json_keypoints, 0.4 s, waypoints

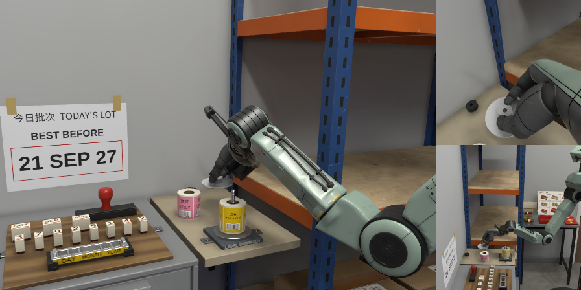R 683 392 972, 46 45 -76, 70 -71 0, 11, tips 20 34 148, 21 76 149, 8 53 77, -14 50 68. Base. Camera -319 548 1270, 97 -14 -21, -14 -99 2
{"arm": {"points": [627.1, 338.0, 1063.9, 671.8, 403.0, 972.2, 693.4, 380.9, 972.3], "thumb": [19.6, 34.2, 148.2], "index": [20.9, 75.6, 149.4], "middle": [8.2, 52.8, 76.6], "ring": [-13.8, 50.3, 68.3]}, "base": [0.0, 0.0, 0.000]}

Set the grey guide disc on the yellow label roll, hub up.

{"arm": {"points": [553.8, 323.3, 1099.6, 589.1, 392.2, 1007.4, 605.7, 381.0, 1007.5], "thumb": [21.7, 49.4, 144.3], "index": [23.3, 61.5, 145.7], "middle": [8.2, 53.8, 76.4], "ring": [-13.8, 52.0, 67.7]}, "base": [0.2, 0.0, 0.000]}
